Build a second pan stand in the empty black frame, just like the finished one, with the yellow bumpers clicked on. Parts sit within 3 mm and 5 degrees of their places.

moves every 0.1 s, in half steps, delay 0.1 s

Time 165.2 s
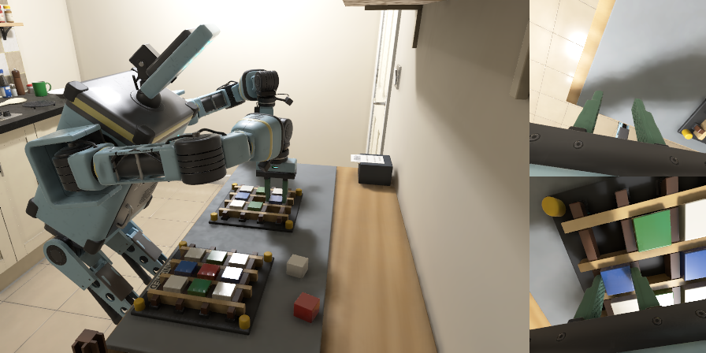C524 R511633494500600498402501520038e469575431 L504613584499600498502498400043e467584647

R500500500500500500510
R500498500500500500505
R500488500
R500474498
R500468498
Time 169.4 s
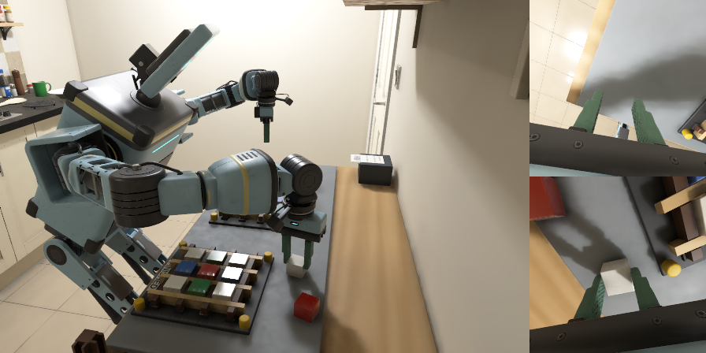C524 R521633421500600499409500542038e448578396 L504613584499600498502499400043e467583647

R484446573500490502500
R481452599500488500500
R478470614500488500500e523476531
R477484620500488500500e530478539
R475494622500488500500e535484546
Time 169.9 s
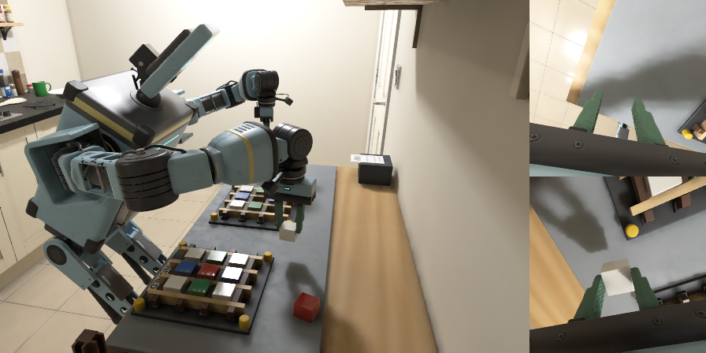C524 R516623441500600499406501535038e451573401 L504613584499600499502499400043e467584647

R475498620502490500500e533490546
R475502618502490500500e538494554
R478506608500488500500e536496556
R484512591500488500500e529496549
R490516559502492500500
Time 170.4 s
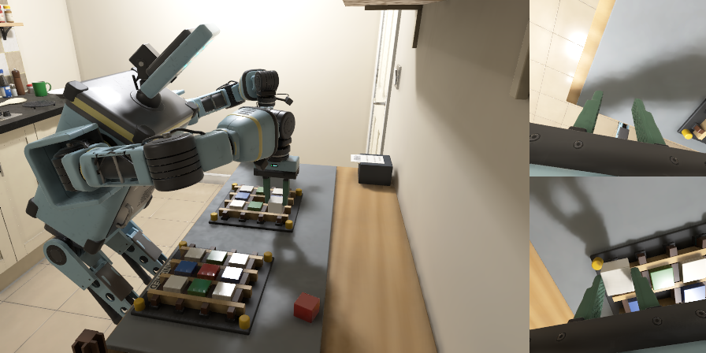C524 R510623473500600498403501525038e461570414 L504613584499600499502499400043e467584647

R495516530502496500500
R497510510
R500502502
hold
hold
R500502500
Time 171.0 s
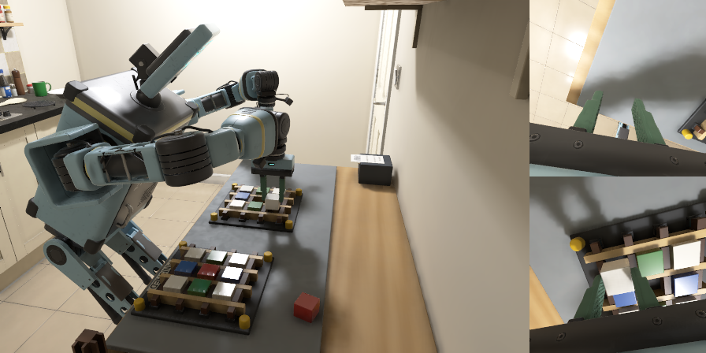C524 R508626482500600499402501521038e463570419 L504613584499600498502498400043e467584647

R500504500
R500506500
R500508500
R500510500
R500512500
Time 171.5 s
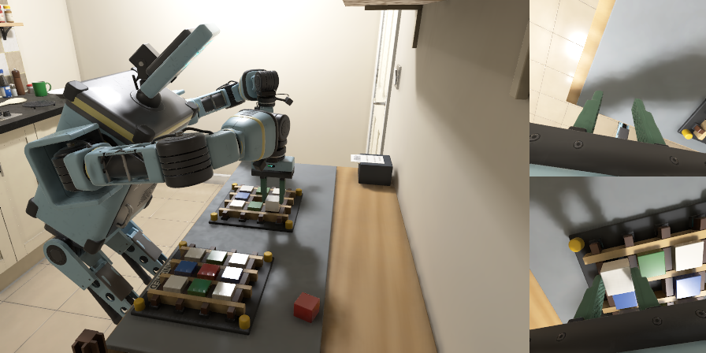C524 R509627482501600499402501521038e464571419 L504613584499600498502498400043e467584647

R500510500
R500510500
R500510500
R500510500
R500510500
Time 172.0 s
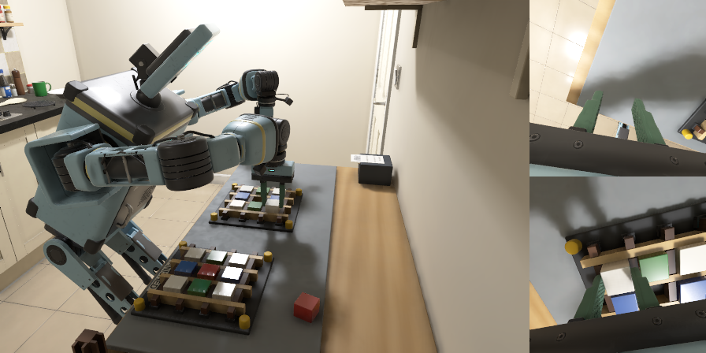C524 R508631481500600499402501521038e464573419 L504613584499600498502498400043e467584647

R500510500
R500510500
R498510500
R498508500
hold
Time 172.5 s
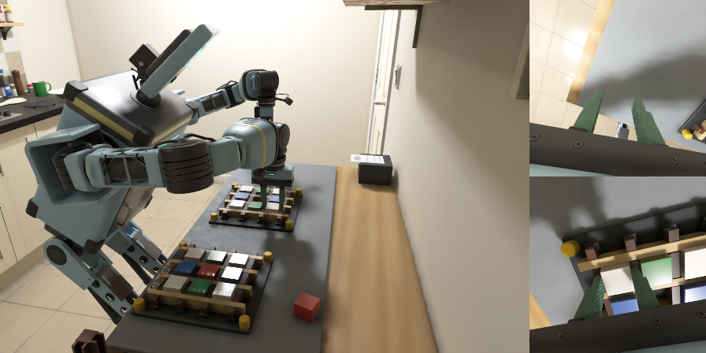C524 R508633481500600499402501521038e464574419 L504613584499600498502498400043e467584647

hold
R500502500500500500510
R500498500500500500505
R500490500
R500480498
R501476486500502500500
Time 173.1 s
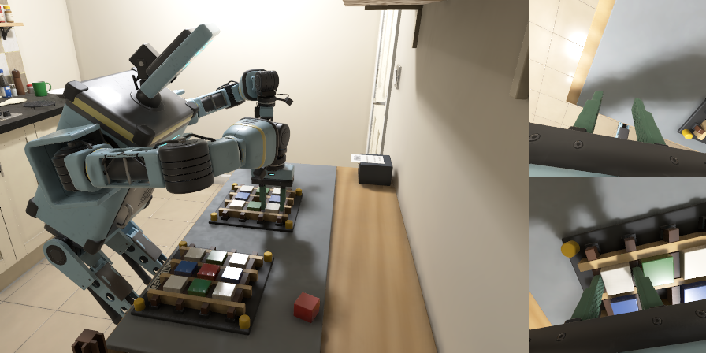C524 R508632481500600499402500521043e464573419 L504613584499600498502498400043e467584647

R506478466500506500500
R511488435500508500500
R514496405500510500504
R516500387500510500500
R519500379500510500505e458504443
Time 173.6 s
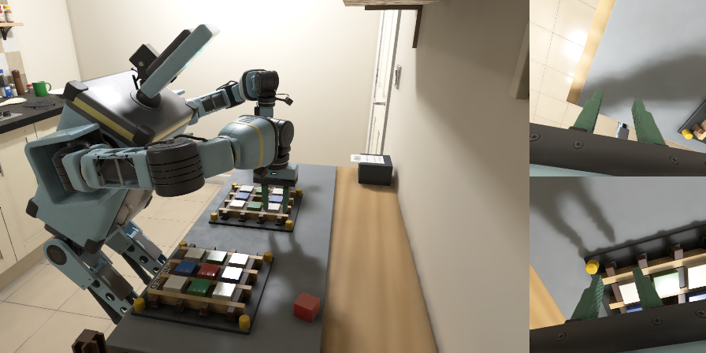C524 R510628468500600499403500526047e459573411 L504613584499600498502498400043e467584647

R519500377500512500500e459504449
R519498377500512500503e460502456
R517500377498510500500
R517502377498510500500
R517502379500510500500
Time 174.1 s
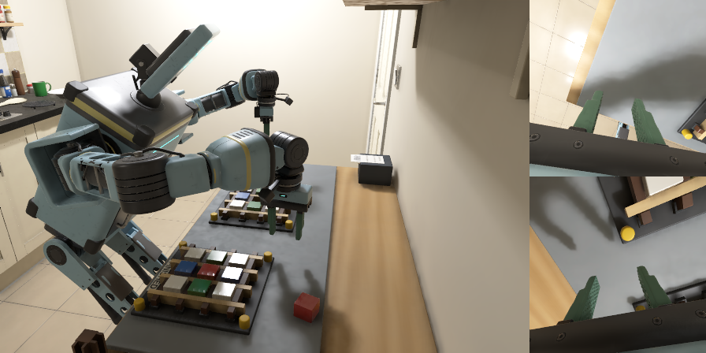C524 R515628435500600499406500535055e449574398 L504613584499600498502498400043e467584647

R519500377500510500500
R519500377498512500500
R519500381498512500500
R516500391498510500500
R514500407498510500500
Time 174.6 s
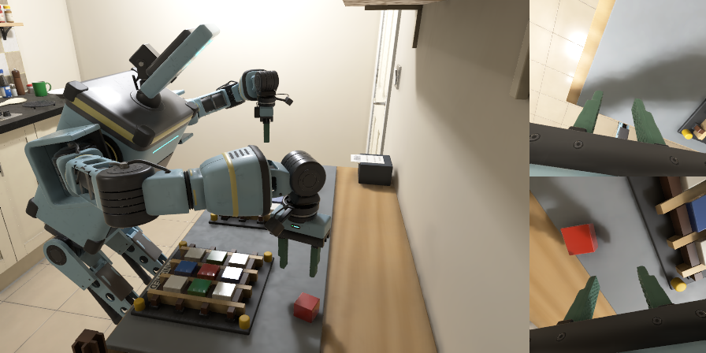C524 R520628403499600499411500545055e444578393 L504613584499600498502498400043e467584647

R511500439500508500500
R505500468500504500500
R503502490
R500504498
hold
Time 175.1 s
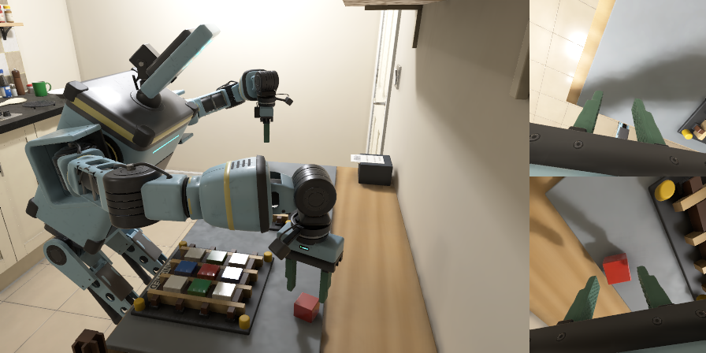C524 R522628388499600499413499550055e446579394 L504613584499600498502498400043e467584647

hold
hold
R500510500
R502520500500502500500
R502526498
R502524500
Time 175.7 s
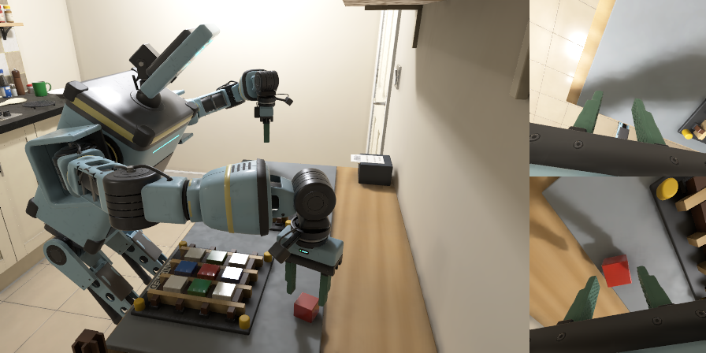C524 R522631388499600499414499550055e446580394 L504613584499600498502498400043e467584647

R500518500
R498512500
hold
hold
R502500500500500500460
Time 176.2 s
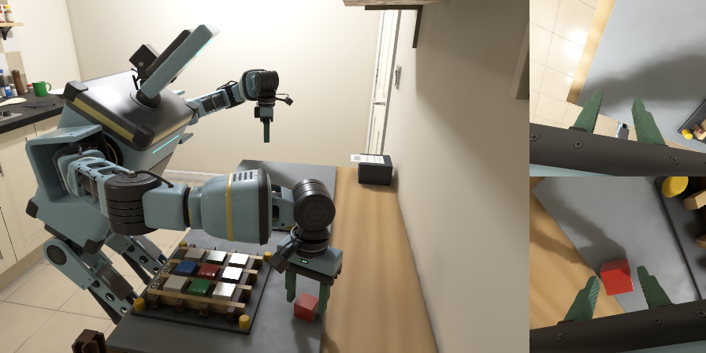C524 R522635388499600499414499551055e446582394 L504613584499600498502498400043e467584647

R502500500500500500460
R500500500500500500460
R500500500500500500462
hold
hold
R499484506
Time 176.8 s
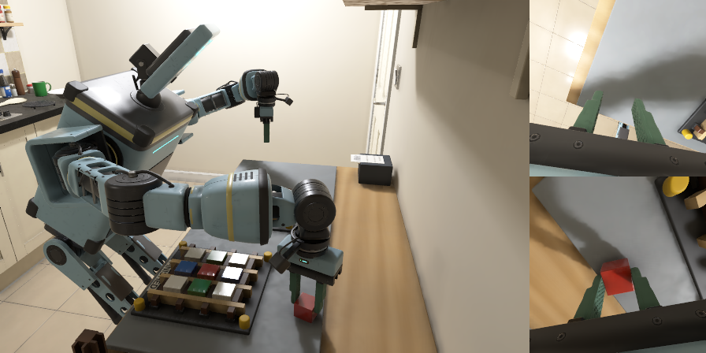C524 R522635388499600499414499551038e446582394 L504613584499600498502498400043e467584647

R496468516500498500500e496478498
R490450541500494500500e488466497
R485444569500492500500e487470495
R478454594500492500500e490476495
R476468610500492500500
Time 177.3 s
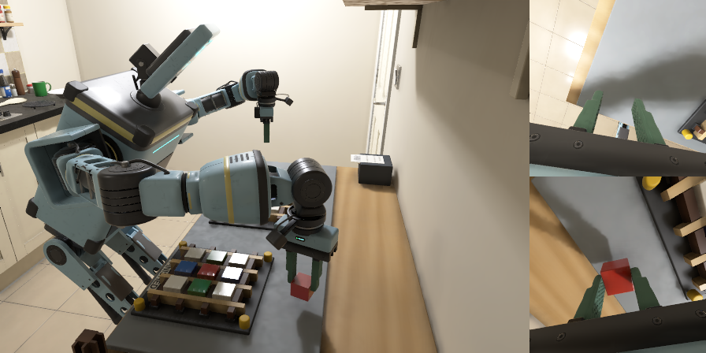C524 R521626396499600499412500547038e444576393 L504613584499600498502499400043e467584647

R474486616502490500500
R473496618502490500500
R475500618500492500500
R475500618500492500500e522486522
R476500616502490500500
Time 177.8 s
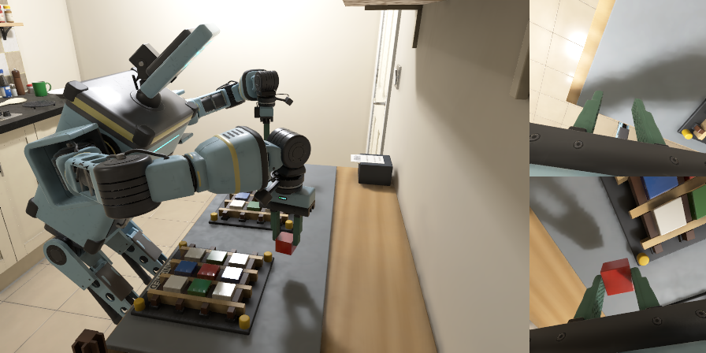C524 R514622427500600498408501540038e445573394 L504613584499600498502499400043e467584647

R474500616502490502500
R476500616500490500500
R475500618500490500500
R475500618502490500500e539484552
R474500616502492500500
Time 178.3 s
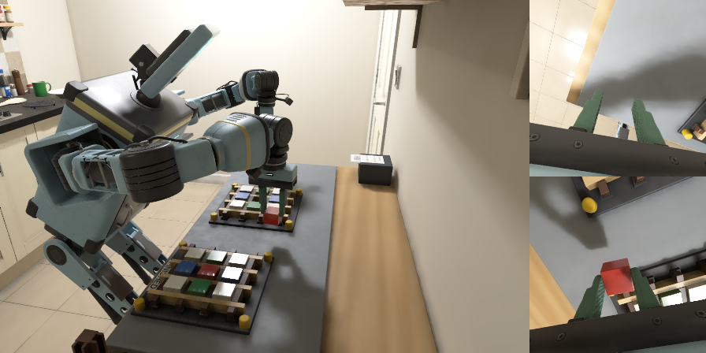C524 R507622458500600498405501532038e453570404 L504613584499600499502499400043e467584647

R474498614500492500500
R476500614500490500500
R479506604500490500500
R483512587500492500500
R488514555502494500500
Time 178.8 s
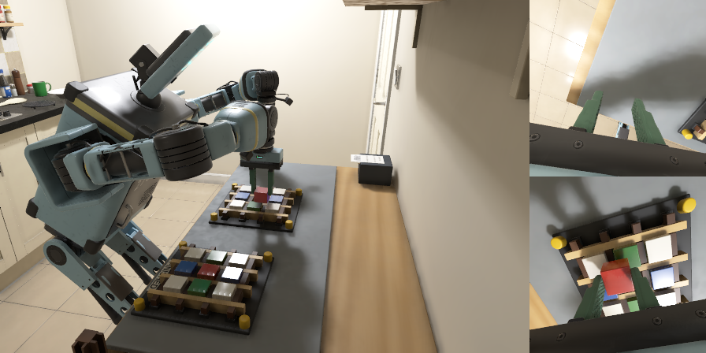C524 R500623489500600498403501523038e464568422 L504613584499600498502499400043e467584647

R493516527
R497510510500498500500
hold
hold
hold
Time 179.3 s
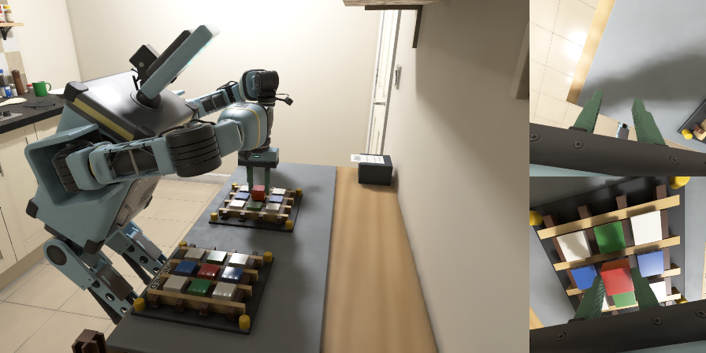C524 R498626497500600498402501520038e467569428 L504613584499600498502498400043e467584647

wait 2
R500502500
R500504500
R500506500
R500508500
R500510500
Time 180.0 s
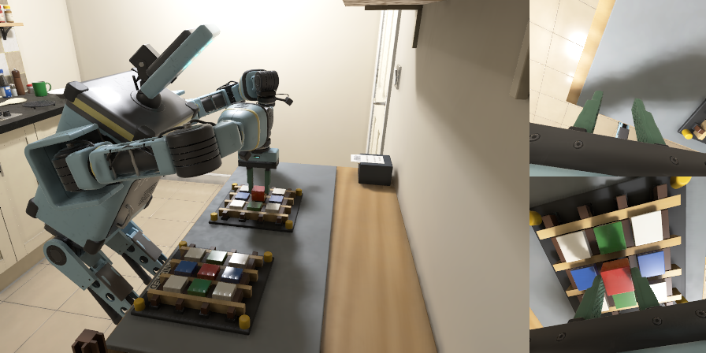C524 R499627497500600498402501520038e467569427 L504613584499600498502498400043e467584647

R500510500
R500510500
R500510500
R500510500
R500510500
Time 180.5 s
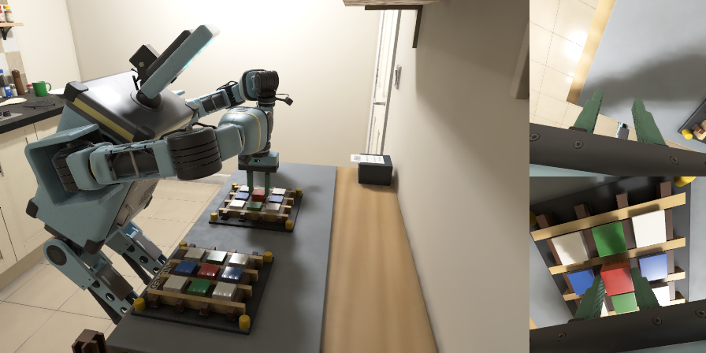C524 R498630497500600498402501520038e467571427 L504613584499600498502498400043e467584647

R500512500
R500512500
R500510500
R500510500
R500508500
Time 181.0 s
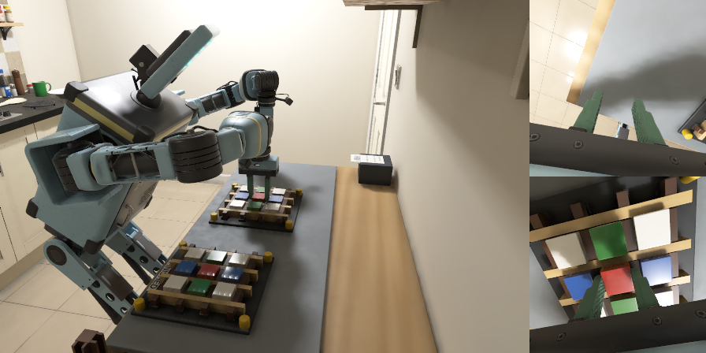C524 R499633497500600498402501520038e468572427 L504613584499600498502498400043e467584647

hold
hold
R500502500500500500510
R500498500500500500505
R500488500
R500476500e496480502
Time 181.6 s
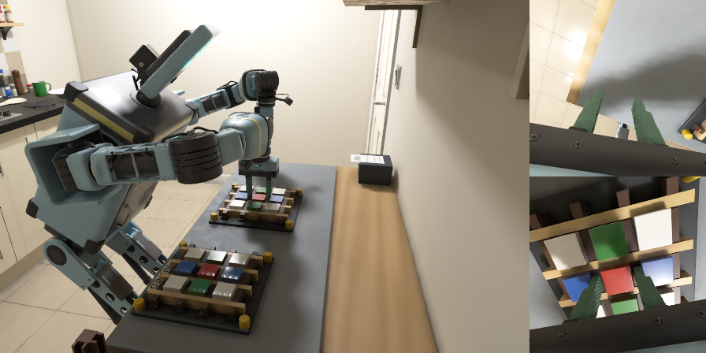C524 R499633497500600499402500520042e468573427 L504613584499600498502498400043e467584647

R500468500
R496468504
R483470510
R468466521500500500537
R448456533
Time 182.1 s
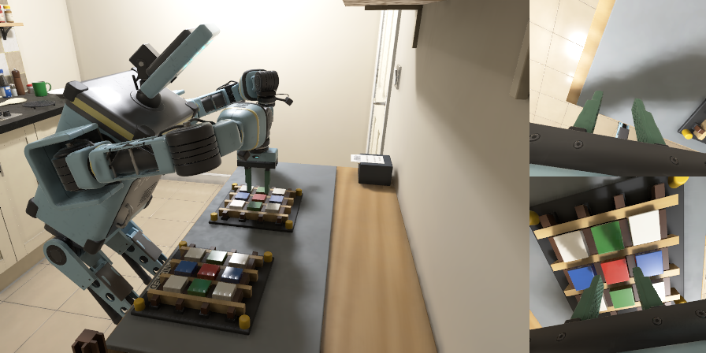C524 R497626498500600498402501520043e467568428 L504613584499600498502498400043e467584647

R435444541
R427438546
R426438548
R431446543e490456533
R442454536e489458529
